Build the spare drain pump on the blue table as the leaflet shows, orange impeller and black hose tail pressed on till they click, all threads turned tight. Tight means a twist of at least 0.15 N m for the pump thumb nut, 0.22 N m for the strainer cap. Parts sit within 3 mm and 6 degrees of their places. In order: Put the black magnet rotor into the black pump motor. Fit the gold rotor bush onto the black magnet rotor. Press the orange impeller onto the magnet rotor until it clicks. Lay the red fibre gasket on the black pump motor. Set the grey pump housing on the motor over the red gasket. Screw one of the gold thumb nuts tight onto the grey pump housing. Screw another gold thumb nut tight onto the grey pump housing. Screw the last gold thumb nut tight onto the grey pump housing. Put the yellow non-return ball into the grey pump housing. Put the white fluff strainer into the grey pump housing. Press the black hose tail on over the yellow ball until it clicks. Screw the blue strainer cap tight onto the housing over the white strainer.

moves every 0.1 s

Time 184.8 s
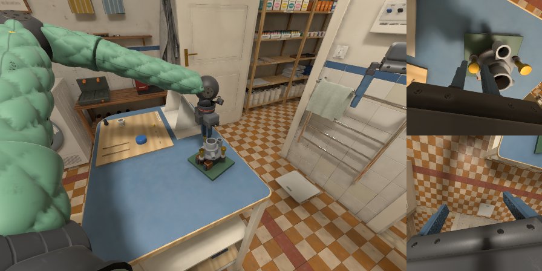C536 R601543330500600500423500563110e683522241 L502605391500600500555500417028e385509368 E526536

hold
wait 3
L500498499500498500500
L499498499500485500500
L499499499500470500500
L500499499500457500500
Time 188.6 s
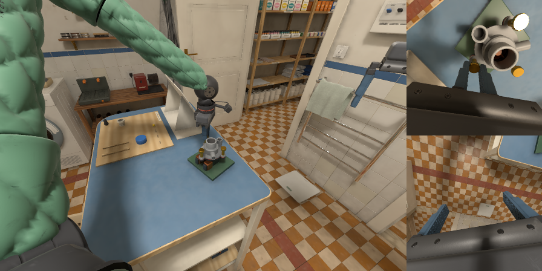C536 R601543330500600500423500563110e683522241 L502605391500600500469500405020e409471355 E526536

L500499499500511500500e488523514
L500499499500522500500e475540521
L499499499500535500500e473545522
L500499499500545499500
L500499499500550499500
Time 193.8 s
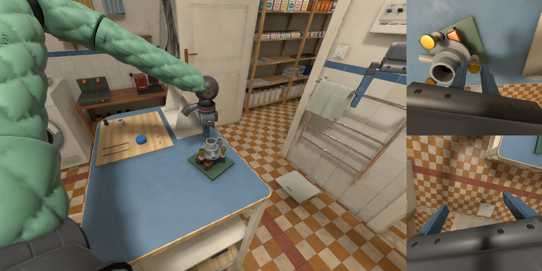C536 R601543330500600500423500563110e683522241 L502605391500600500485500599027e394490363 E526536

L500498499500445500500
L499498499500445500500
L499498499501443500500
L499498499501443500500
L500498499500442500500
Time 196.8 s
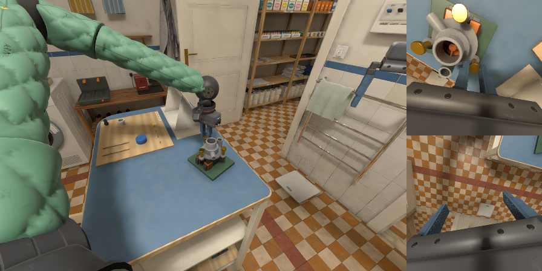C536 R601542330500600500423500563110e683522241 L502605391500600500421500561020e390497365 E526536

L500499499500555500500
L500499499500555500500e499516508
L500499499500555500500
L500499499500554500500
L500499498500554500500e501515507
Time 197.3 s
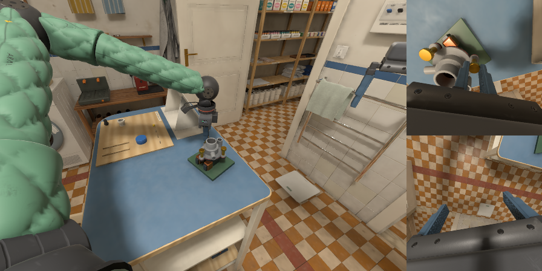C536 R601543330500600500423500563110e683522241 L502605391500600500512500599020e387504366 E526536

L500499498500555500500
L500499498499555500500
L500499498499554500500e502511506
L500499498500555500500
L500499498500555500500e501513506
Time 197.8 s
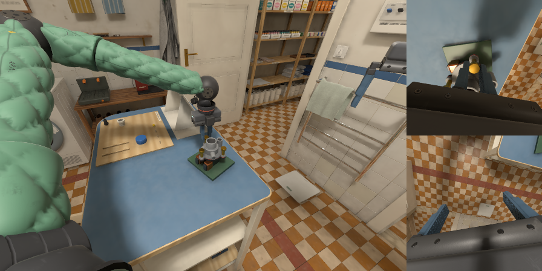C536 R601543330500600500423500563110e683522241 L502605391500600500596500529020e385509367 E526536

L500499498500554500500
L500499498500555500500e504511506
L500499498500554501500
L500499498500555501500e504510506
L501499498500547501500e508502505
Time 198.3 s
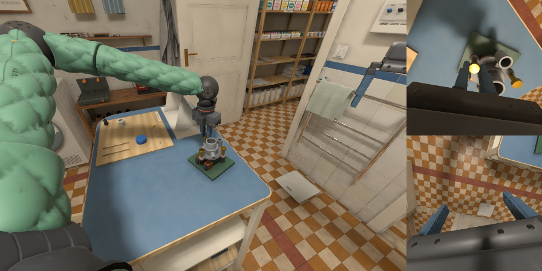C536 R601543330500600500423500563110e683522241 L502605391500600501580500441020e383514368 E526536

L500499498500535500510e512486501
L500499498500521500508e513482500
hold
hold
L500498500500500500500
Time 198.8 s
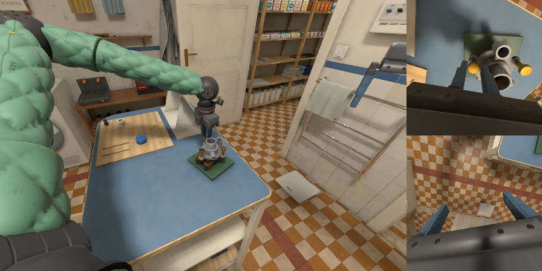C536 R601543330500600500423500563110e683522241 L502605391500600500555500417028e385509368 E526536

hold
hold
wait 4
L500499498
hold
hold
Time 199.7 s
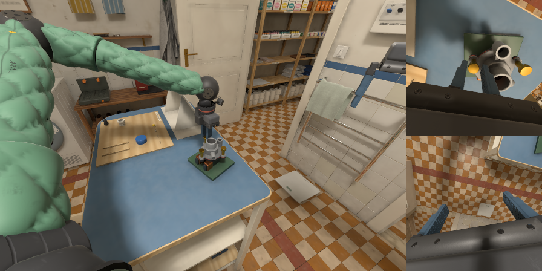C536 R601543330500600500423500563110e683522241 L502605391500600500555500417028e385509368 E526536

L500498499500497500500
L500498499500482500500
L500498499500464500500
L500498499500453500500
L500498499500447500500e511492502
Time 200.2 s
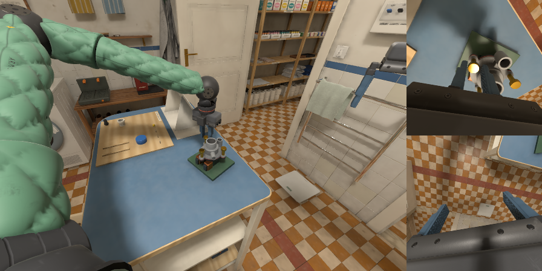C536 R601543330500600500423500563110e683522241 L503605391500600500582500443028e386506367 E526536

L500499499500447500500
L500498499500446500500
L499498499500446501500e512490501
L500498499500445501500
L500499499501444500500
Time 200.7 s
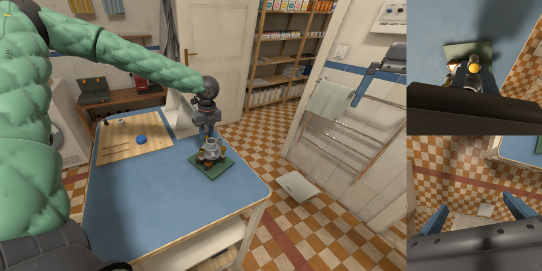C536 R601543330500600500423500563110e683522241 L503605391500600500586500551028e389500366 E526536

L499499499501445500500e512489500
L499498499500445500500
L499498499500445500500
L500498499501445500500
L500499499500444500500
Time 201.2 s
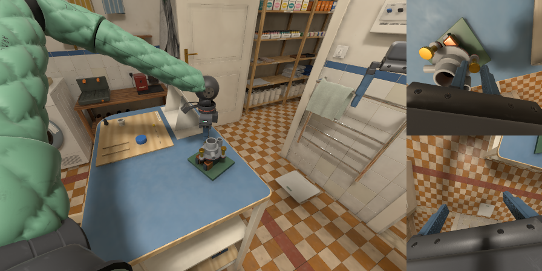C536 R601542330500600500423500563110e683522241 L502605391500600500499500600028e394491363 E526536

L500498499500445500500
L500498499500445500500
L500498499500445500500e519485498
L499498499500443500500
L499498499501442500500
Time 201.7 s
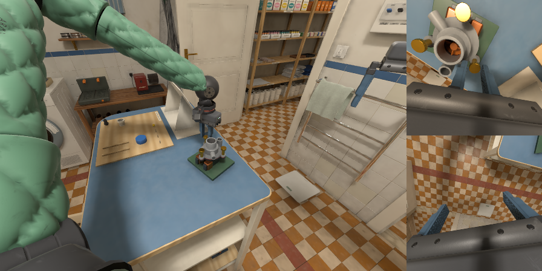C536 R601542330500600500423500563110e683522241 L502605391500600500418500558028e401480359 E526536

L499499499501442500500
L500498499500444500500
L499498499500445500500
L499498500501445500500e523487497
L499499499501446500500e511499503
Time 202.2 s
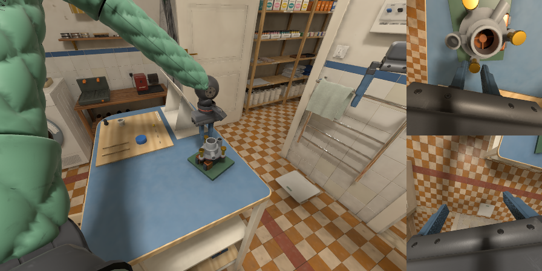C536 R601542330500600500423500563110e683522241 L502605391500600500416500445028e413467353 E526536

L499499499500447500500e502507507
L499499499500450499500e492517512
L499499499500458499484e484524516
L498499500500477500500e490519513
L499499500500492500500
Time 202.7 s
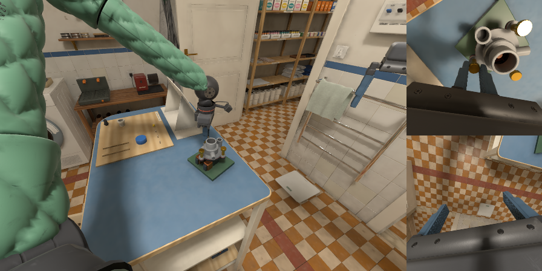C536 R601543330500600500423500563110e683522241 L503605391500600500480500402020e408473356 E526536

hold
hold
hold
L499499499500502500500e503507507
L499499499500510500500e490521513
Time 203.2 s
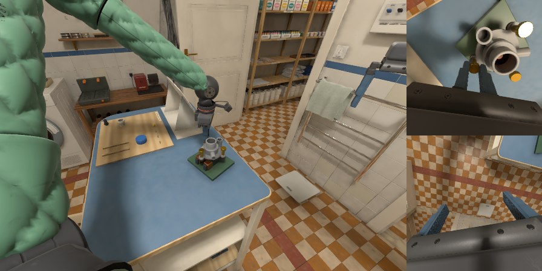C536 R601543330500600500423500563110e683522241 L502605391500600500480500402020e407474357 E526536

L500499499500519500500e476539520
L499499499500532500500e474544520
L499499499500544499500
L500499499499550499500
L500499499500555500500
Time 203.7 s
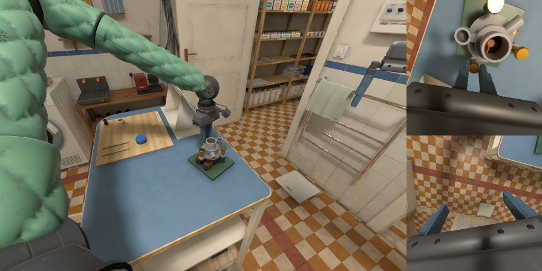C536 R601542330500600500423500563110e683522241 L503605391500600500431500428020e395489362 E526536

L500499499500554500500e495522511
L500499499500555500500
L500499499499553500500e501512507
L500499499499551500500
L501499499500550500500
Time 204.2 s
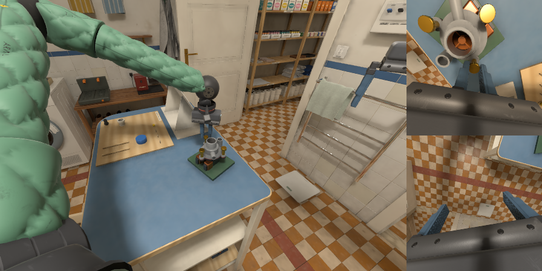C536 R601542330500600500423500563110e683522241 L502605391500600500405500531020e391497365 E526536

L501499499500552500500
L501499499500555500500
L501499499500555500500e500516508
L501499499500555500500
L501499499499556499500
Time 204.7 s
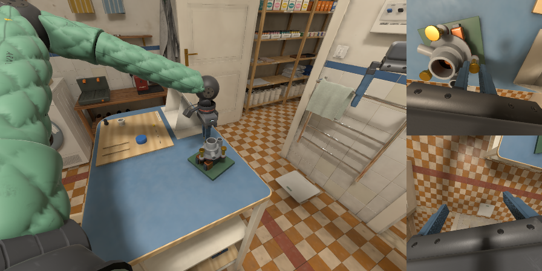C536 R601542330500600500423500563110e683522241 L502605391499600500476499597020e388503366 E526536

L502499499499555500500e502514508
L502499498500554500500
L502499498500555499500
L502499498499554499500e501513506
L502499498499546500500e505505505
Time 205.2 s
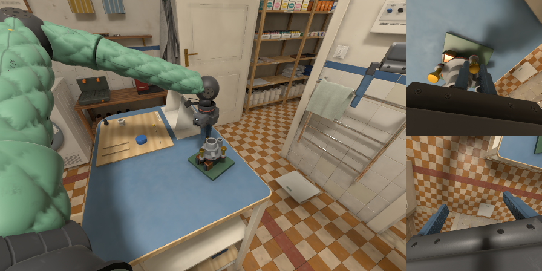C536 R601543330500600500423500563110e683522241 L502605391499600500572500570020e385509368 E526536

L502499498499533500500e510492502
L502499498500527500500
L501499498500530500500e507498503
L501499498499533499500e506498503
L501499498500534499500
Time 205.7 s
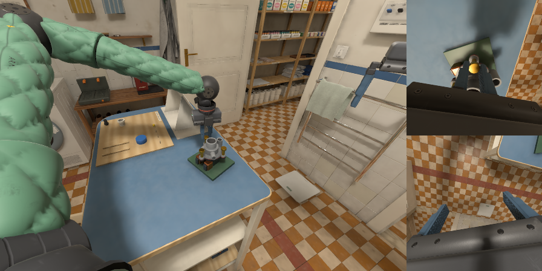C536 R601542330500600500423500563110e683522241 L502605391499600500598501522020e386506367 E526536

L501499499500535500500
L501499499500535500500e510493502
L501499499500535500500
L501499498500535500500
L501499498500535500500
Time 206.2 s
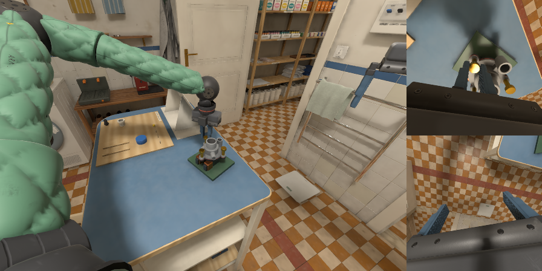C536 R601543330500600500423500563110e683522241 L502605391499600500591501459020e387505367 E526536

L501499499500535499500
L501499498500526499500
L501499498500511500500
hold
hold
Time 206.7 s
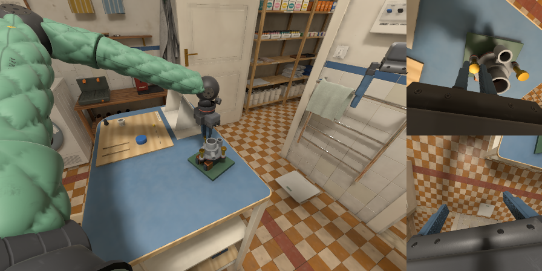C536 R601543330500600500423500563110e683522241 L503605391500600500566500425020e386507367 E526536

L501499498500508500500
L500499498500514500500
L500499498500511500500
hold
hold
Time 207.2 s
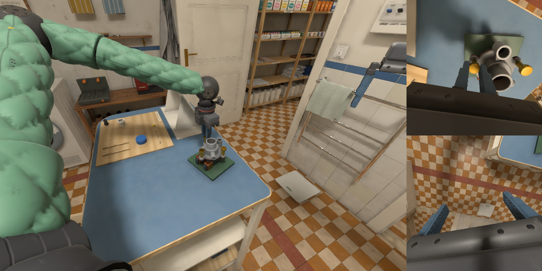C536 R601543330500600500423500563110e683522241 L502605391500600500555500416020e386507367 E526536

L501499498500501500510
L501499498500500500508
hold
hold
L500497499
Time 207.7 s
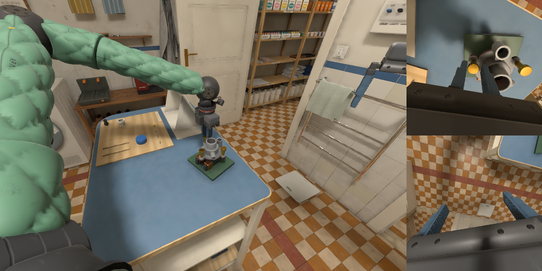C536 R601543330500600500423500563110e683522241 L503606391500600500555500416028e386507367 E526536

L499491499
L499483499
L498469499500499500500
L495456500500498500500e494491492
L487448502500496500500e486491487
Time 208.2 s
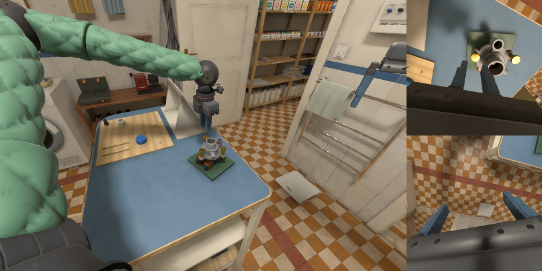C536 R601543330500600500423500563110e683522241 L501590392500600500557500418028e383503364 E526536

L477448505500494500500e480494484
L464457510500492500500e471501481
L452470515500490500500e467512481
L446486520500489501500e466520483
L444498525500488501500e466525484
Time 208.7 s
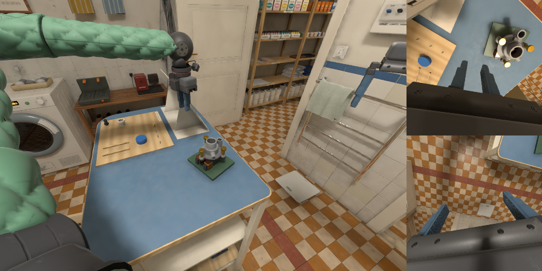C536 R601542330500600500423500563110e683522241 L477574400500600500570500429028e363507351 E526536

L447505528500488500500e473525487
L449506531500488501500e478523489
L450505533500488501500
L454505536500489501500
L455506540500488501500
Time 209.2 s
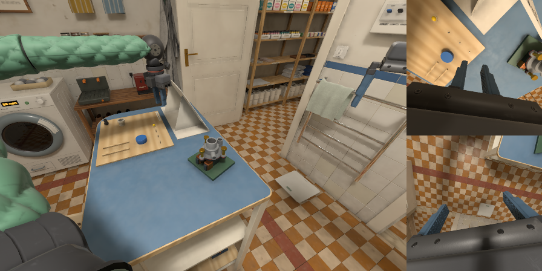C536 R602542330500600500423500563110e684522241 L450577419500600499584499446028e349521343 E526536

L459506542501488501500
L462509545501489501500e504505507
L465514545501489501500
L471527541501488501500
L478539536501488500500
